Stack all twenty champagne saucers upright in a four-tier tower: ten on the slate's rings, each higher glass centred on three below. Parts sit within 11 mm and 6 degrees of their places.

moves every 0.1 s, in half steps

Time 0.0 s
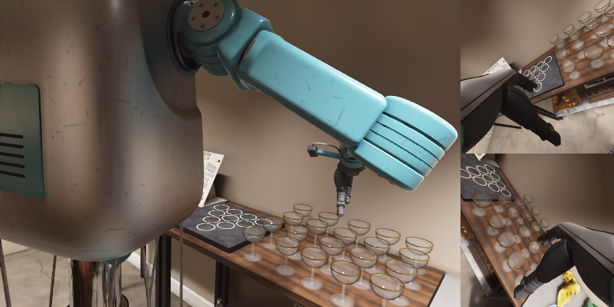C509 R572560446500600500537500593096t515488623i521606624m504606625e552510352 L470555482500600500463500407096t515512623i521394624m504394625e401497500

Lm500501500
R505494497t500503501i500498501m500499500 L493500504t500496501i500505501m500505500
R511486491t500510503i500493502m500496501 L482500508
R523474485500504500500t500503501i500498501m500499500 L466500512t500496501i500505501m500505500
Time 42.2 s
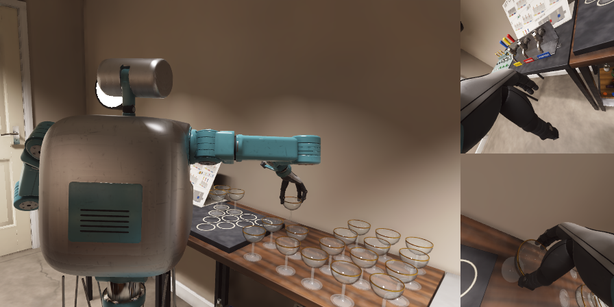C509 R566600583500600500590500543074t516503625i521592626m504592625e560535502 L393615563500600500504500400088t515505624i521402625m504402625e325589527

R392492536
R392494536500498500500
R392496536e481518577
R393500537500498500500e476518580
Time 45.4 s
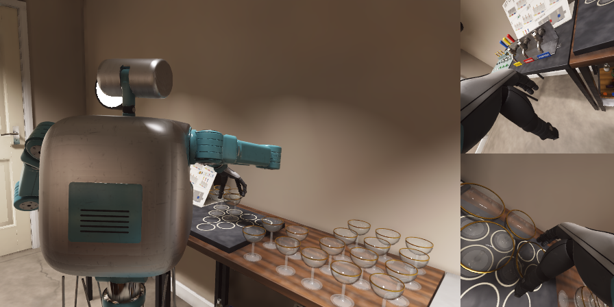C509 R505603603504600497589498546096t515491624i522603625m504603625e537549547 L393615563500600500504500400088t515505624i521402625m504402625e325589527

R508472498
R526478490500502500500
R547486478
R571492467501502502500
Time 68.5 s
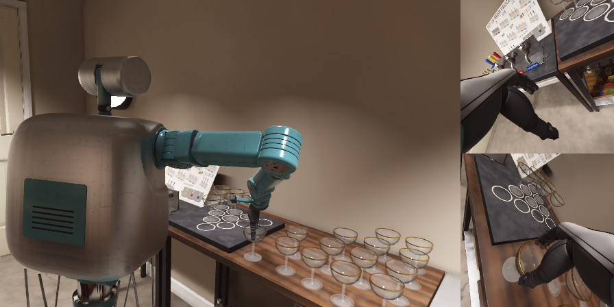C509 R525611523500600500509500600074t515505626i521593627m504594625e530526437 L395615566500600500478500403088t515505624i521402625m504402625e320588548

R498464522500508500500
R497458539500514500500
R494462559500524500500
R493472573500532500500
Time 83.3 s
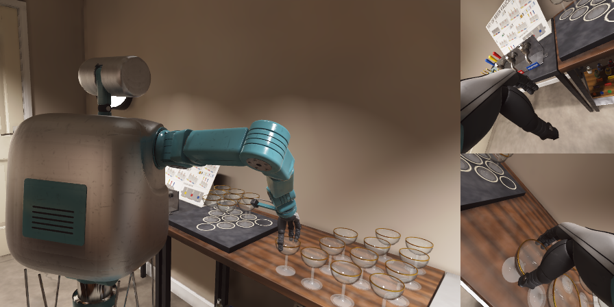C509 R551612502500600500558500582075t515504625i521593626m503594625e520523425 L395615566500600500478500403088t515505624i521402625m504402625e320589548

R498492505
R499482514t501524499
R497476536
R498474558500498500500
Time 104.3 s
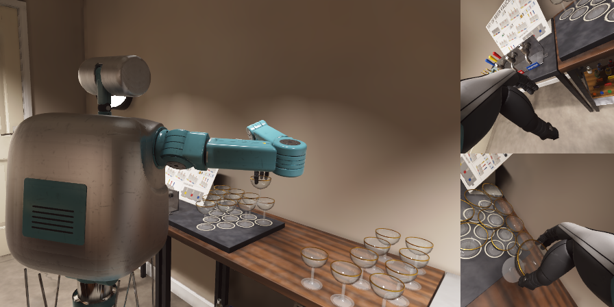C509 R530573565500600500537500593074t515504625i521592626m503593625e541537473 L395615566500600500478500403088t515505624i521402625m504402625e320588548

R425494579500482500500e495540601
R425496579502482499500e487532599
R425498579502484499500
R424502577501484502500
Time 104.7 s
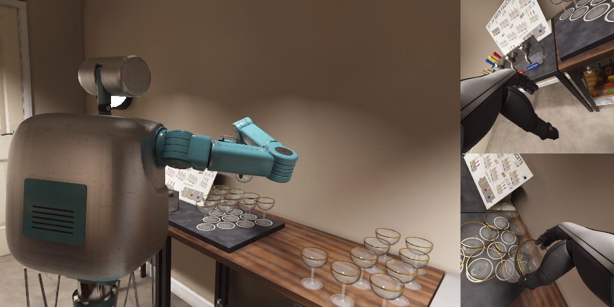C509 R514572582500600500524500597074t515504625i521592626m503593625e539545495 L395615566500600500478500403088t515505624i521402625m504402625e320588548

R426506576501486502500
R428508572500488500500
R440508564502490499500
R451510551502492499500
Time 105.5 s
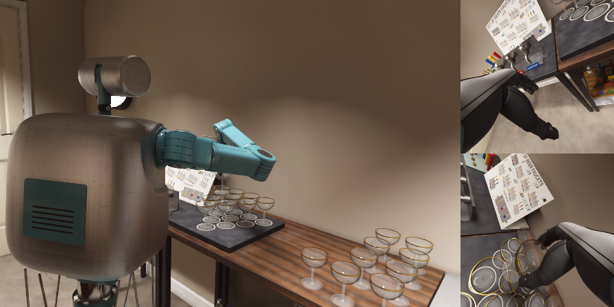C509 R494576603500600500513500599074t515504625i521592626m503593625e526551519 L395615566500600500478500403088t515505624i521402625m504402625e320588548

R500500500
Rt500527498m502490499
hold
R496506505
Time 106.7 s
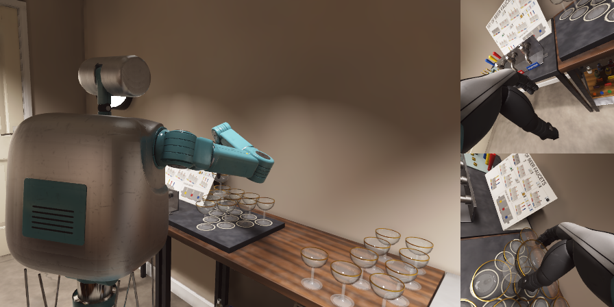C509 R492580605499600500513500599079t514501624i522595626m504595625e525553521 L395615566500600500478500403088t515505624i521402625m504402625e320588548

Rt500494500i500506500m500505500
Rt501490499m500508500
Ri499505500m500506500
Ri499503500
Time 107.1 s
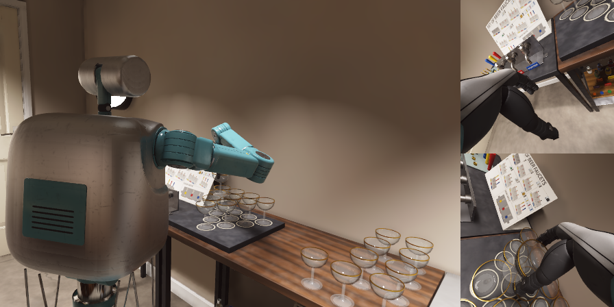C509 R492580605499600500513500599095t515492624i522601625m504603625e525553521 L395615566500600500478500403088t515505624i521402625m504402625e320588548

hold
R500496500
R500484500
R500470500
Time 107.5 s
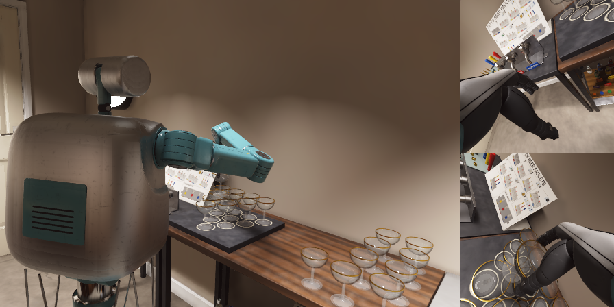C509 R492579605499600500513500599096t515491624i521601626m504603625e525552521 L395615566500600500478500403088t515505624i521402625m504402625e320588548

R502464499500502500500
R504466495500506500500
R518474483500508500500
R535488469500508500500
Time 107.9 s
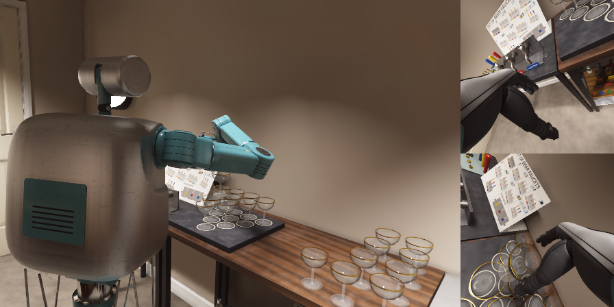C509 R493572603499600500517500599096t515491624i521601626m504603625e526549521 L395615566500600500478500403088t515505624i521402625m504402625e320588548

R558502452500512500500e538492444
R571512439500516500500
R580518430500522500500
R582522426498524501500
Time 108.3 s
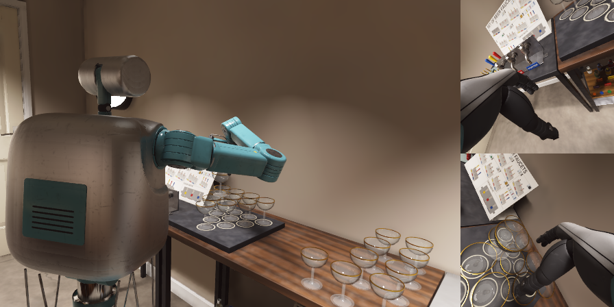C509 R507574591499600501528499596096t515491624i521601626m504603625e534549506 L395615566500600500478500403088t515505624i521402625m504402625e320588548

R582524426497526499500
R582526426499528498500
R582528426500530500500
R579528424498532501500
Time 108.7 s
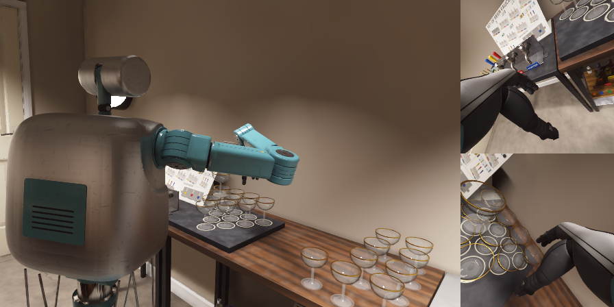C509 R525579576500600501547500588096t515491624i521601626m504603625e540545486 L395615566500600500478500403088t515505624i521402625m504402625e320588548

R575528421498532501500
R573528418499532498500
R571528414499534498500
R566528413500534500500
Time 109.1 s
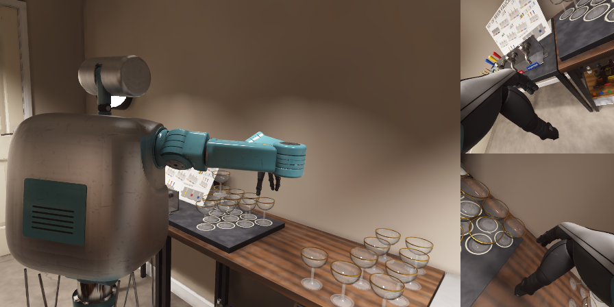C509 R541585558500600500567500574096t515491624i521601626m504603625e541535468 L395615566500600500478500403088t515505624i521402625m504402625e320588548

R559528409500532500500
R554528403500532500500e478442432
R547526400500532500500e475452439
R541526397498532501500e472452442
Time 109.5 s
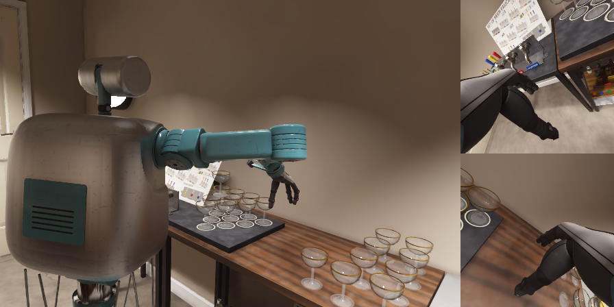C509 R553591538500600501583500556096t515491624i521601626m504603625e537523453 L395615566500600500478500403088t515505624i521402625m504402625e320588548

R535528395498530501500
R530528394500530500500
R528528395500528500500
R530528394499526498500
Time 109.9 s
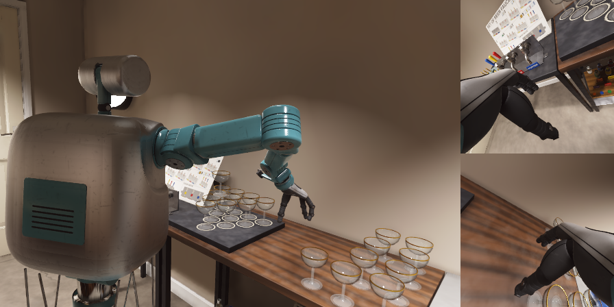C509 R560597515500600501593500536096t515491624i521601626m504603625e530513442 L395615566500600500478500403088t515505624i521402625m504402625e320588548

R530528394497524499500
R528526395498522501500
R527524402500518500500
R525520415500514500500
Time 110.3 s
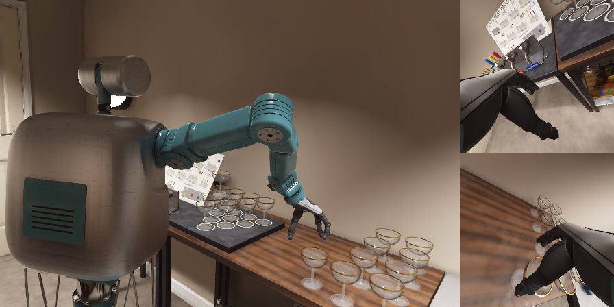C509 R566603493500600500598500521096t515491624i521601626m504603625e523508435 L395615566500600500478500403088t515505624i521402625m504402625e320588548

R518516437
R511510459500504500500
R505506481
hold
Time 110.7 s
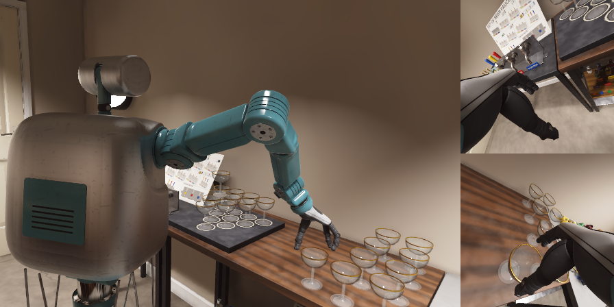C509 R569605483500600501599500517096t515491624i521601626m504603625e520507432 L395615566500600500478500403088t515505624i521402625m504402625e320588548

R500500500
hold
Rt500501501i500501500m500499500
R499510503497500499500
R497520504t500504501m500497500
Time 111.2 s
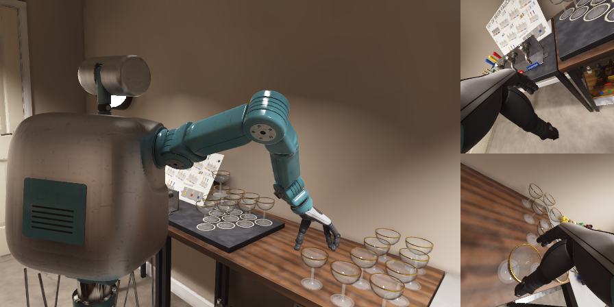C509 R569606484500600500599500517096t515491624i521602626m504602625e521508432 L395615566500600500478500403088t515505624i521402625m504402625e320588548

R497528504i500498500m500499500
R499528503t500507501m500498500
R500520500t500501500m500498500
R500510500t500505500i500495500m500492500
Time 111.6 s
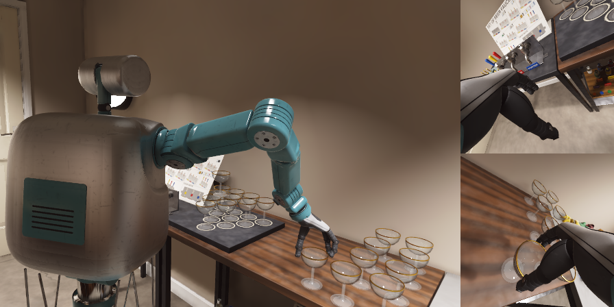C509 R569611484500600499599500517088t515497625i521599626m504600625e523512433 L395615566500600500478500403088t515505624i521402625m504402625e320588548

R500504500t500508499i500489500m500488500
Rt500506501i500496501m500498500
Rt500514501i500493501m500498500
Rt501525500i500487501m500496500
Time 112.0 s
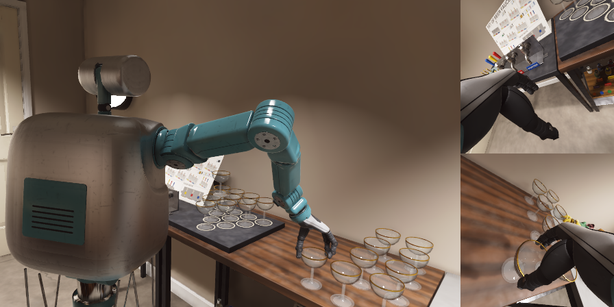C509 R569612484500600499599500517077t515502625i521594626m504594625e523512433 L395615566500600500478500403088t515505624i521402625m504402625e320588548

Rt501524500i499485501m500494500
Rt501524498i499482500m500491499
R500498500
R498490505
R499480514t501525499i499484500m500492500
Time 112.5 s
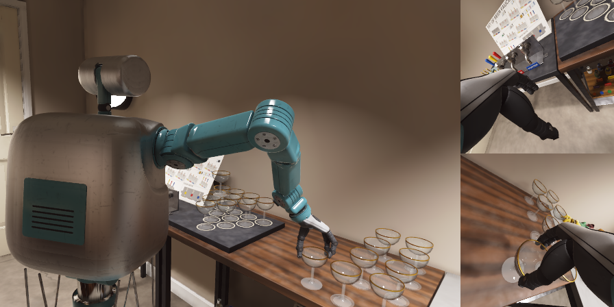C509 R569611485500600499599500517074t515503625i521592626m504593625e523512433 L395615566500600500478500403088t515505624i521402625m504402625e320588548

R498472533
R496462555500498500500
R495454576
R494452591500498500500e522512527
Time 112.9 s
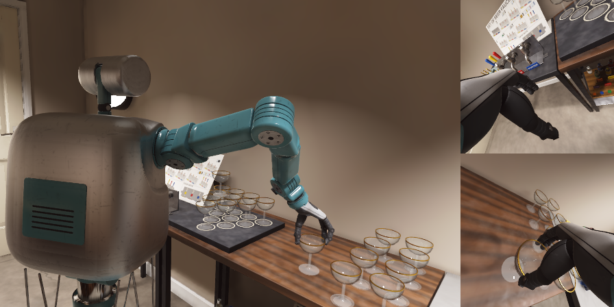C509 R568603495500600499598500518074t515504625i521593626m504593625e525510436 L395615566500600500478500403088t515505624i521402625m504402625e320588548

R491452599501496502500e527526528
R493452602e532530537
R493452602502496499500
R493454602
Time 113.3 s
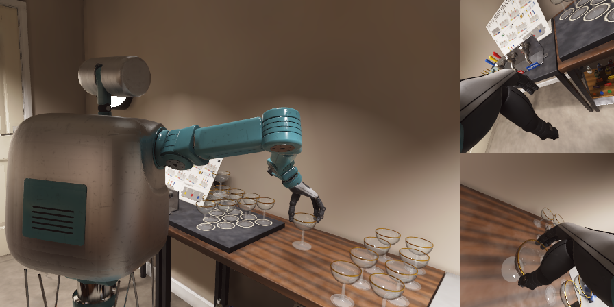C509 R567595514499600500598501520074t515504625i521593626m504593625e532516445 L395615566500600500478500403088t515505624i521402625m504402625e320589548

R493454605500494500500
R490458604500494500500
R485460605
R481462605502496499500
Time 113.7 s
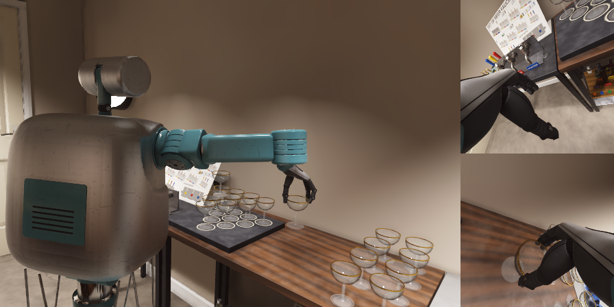C509 R564584539500600500597500523074t515504625i521593626m504593625e539529460 L395615566500600500478500403088t515505624i521402625m504402625e320589548

R476464605500494500500
R474466604499494498500
R467472604499494498500e497552612
R459474603502494499500
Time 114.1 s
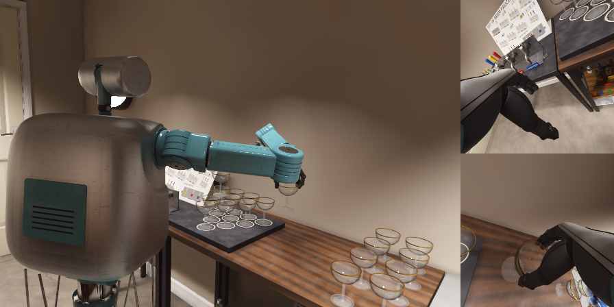C509 R558577561499600499596501527074t515504625i521593626m504593625e541543483 L395615566500600500478500403088t515505624i521402625m504402625e320588548

R454476602502494499500
R450484599
R445488598500496500500
R439490596502494499500
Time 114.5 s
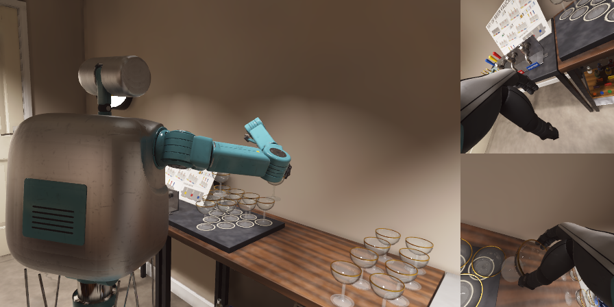C509 R547573583499600499595501530074t515504625i521593626m504593625e535547506 L395615566500600500478500403088t515505624i521402625m504402625e320588548

R435492592501494497500
R433496588502496499500
R429500586502496499500
R426502585502494499500e439486575
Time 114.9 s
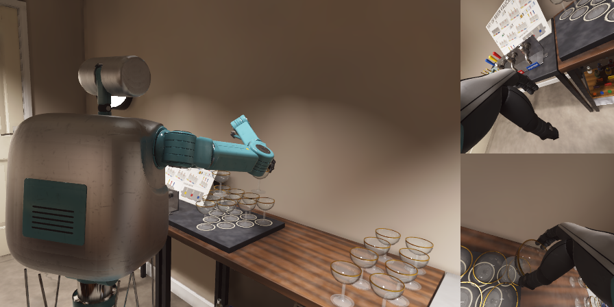C509 R533573602500600500594500534074t515504625i521593626m504593625e523547525 L395615566500600500478500403088t515505624i521402625m504402625e320588548

R423502583
R421502579500496500500
R417506577500496500500
R417508569502496499500
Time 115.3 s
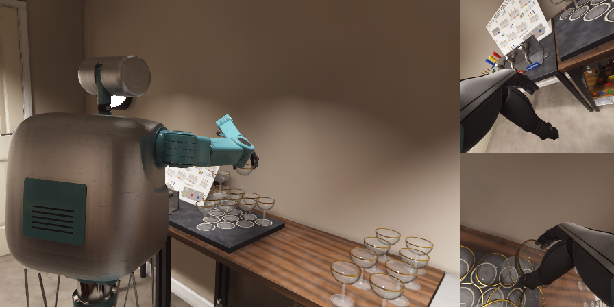C509 R516574619500600499593501537074t515504625i521593626m504593625e506543540 L395615566500600500478500402088t515505624i521402625m504402625e320588548

R423510555
R433510540
R449508524
R467506514
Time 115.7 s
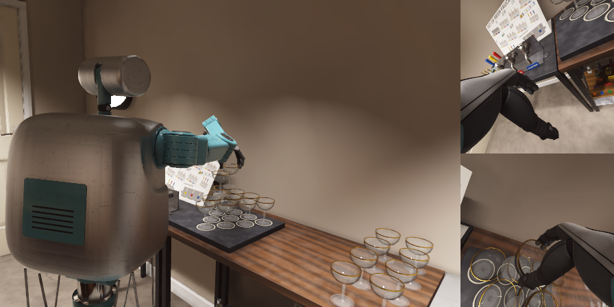C509 R501576628500600500593500538074t515504625i521593626m504593625e492541547 L395615566500600500478500403088t515505624i521402625m504402625e320588548

R484504504t500524499m501492500
hold
hold
hold
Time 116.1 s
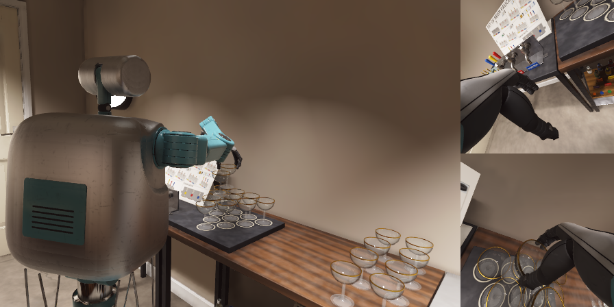C509 R499576628500600500593500538074t515504625i521593626m504593625e491542548 L395615566500600500478500403088t515505624i521402625m504402625e320588548

R493508499497498499500
R487514498496498500500
R489516497496500500500
R494514497t500518500i499488501m501494500
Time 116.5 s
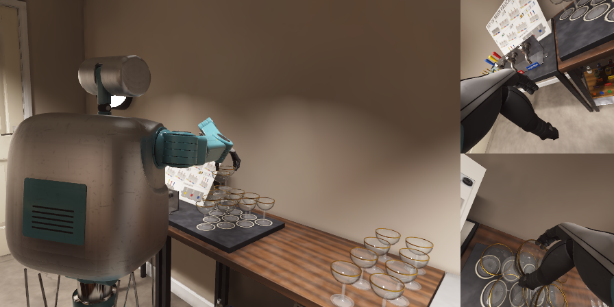C509 R497579628500600498592501538074t515504625i521593626m504593625e489542548 L395615566500600500478500403088t515505624i521402625m504402625e320588548

R497510499497500499500t500506500i500496500m500498500
R500504500t500499500i500501500m500501500
Rt500499500i500501500
Rt500499500i500502500m500502500
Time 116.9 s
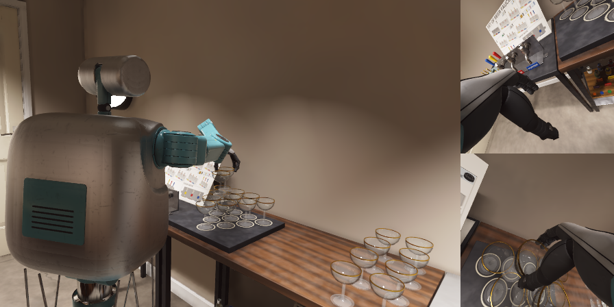C509 R497580628501600497592501538078t515501625i521595626m504594625e489543549 L395615566500600500478500403088t515505624i521402625m504402625e320588548

Rt500499500i500502500m500503500
Rt500494500i500505500m500506500
Rt500490499i500507500m500508500
hold
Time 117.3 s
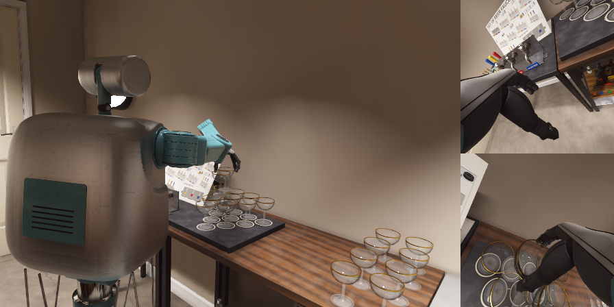C509 R497580628500600497592501538091t515495624i521601625m504600625e489543549 L395615566500600500478500403088t515505624i521402625m504402625e320588548

hold
R500486500
R500472500
R502468499
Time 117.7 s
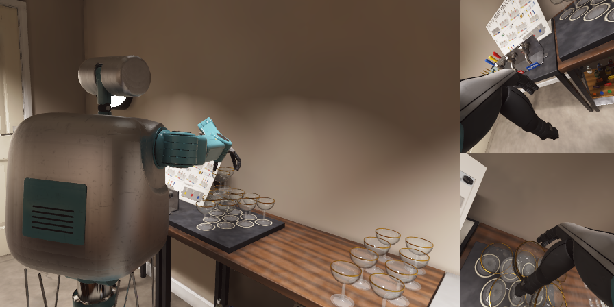C509 R497577628500600497592501538096t515491624i521603625m504603625e489541549 L395615566500600500478500403088t515505624i521402625m504402625e320588548

R508474493
R526482481500502500500
R546488467e560504476
R568492453500504500500
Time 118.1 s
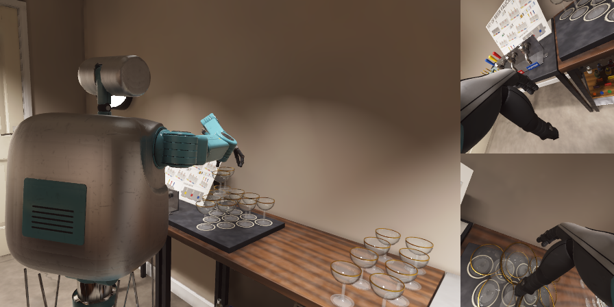C509 R502573624501600497593501538096t515491624i521603625m504603625e495541546 L395615566500600500478500403088t515505624i521402625m504402625e320588548

R584492441500504500500
R590496436501504502500
R592498435501506502500
R591498433500506500500
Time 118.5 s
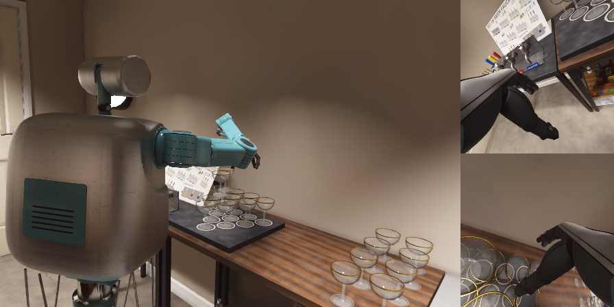C509 R519572613500600498594501535096t515491624i521603625m504603625e513545535 L395615566500600500478500403088t515505624i521402625m504402625e320588548

R593498432500506500500
R593500434500506500500e561502433
R591502433500506500500e554498433
R590502431500508500500e549498431
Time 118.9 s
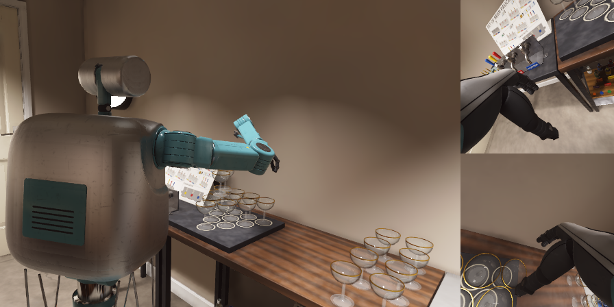C509 R541572597500600498595500530096t515491624i521603625m504603625e526546521 L395615566500600500478500403088t515505624i521402625m504402625e320588548

R588504428500508500500
R585508427500508500500
R583510423500506500500
R579512421501506502500
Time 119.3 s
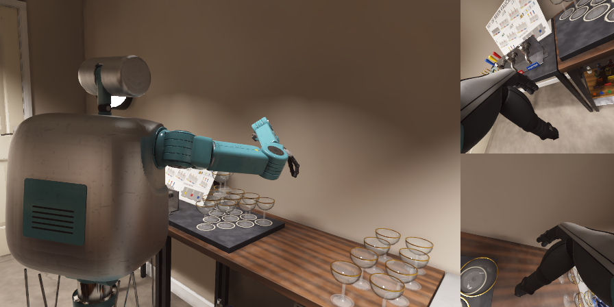C509 R559573581500600499597500525096t515491624i521603625m504603625e535546505 L395615566500600500478500403088t515505624i521402625m504402625e320588548

R576514416502508499500
R571518414502508499500
R567520412500508500500
R561524408500508500500
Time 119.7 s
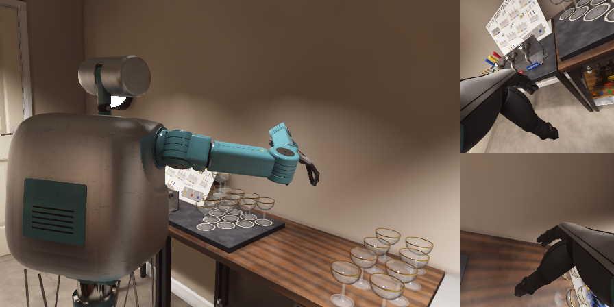C509 R575577563500600500598500520096t515491624i521603625m504603625e540544487 L395615566500600500478500403088t515505624i521402625m504402625e320588548

R557528406500508500500
R551530403500508500500
R545534401500508500500
R539536402501506502500
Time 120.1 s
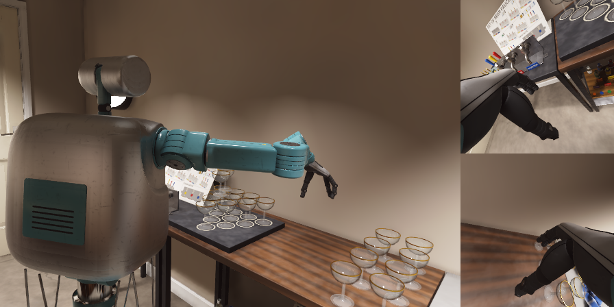C509 R586584543500600500599500514096t515491624i521603625m504603625e541535468 L395615566500600500478500403088t515505624i521402625m504402625e320588548

R538538401501506502500
R538538401500506500500e483452441
R538538401500506500500
R538538401500506500500
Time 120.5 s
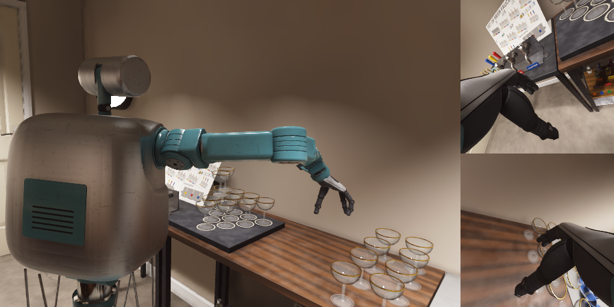C509 R594592522500600500600500510096t515491624i521603625m504603625e538525455 L395615566500600500478500403088t515505624i521402625m504402625e320588548

R540538400500506500500
R540536400500506500500
R538536401500506500500
R534534410
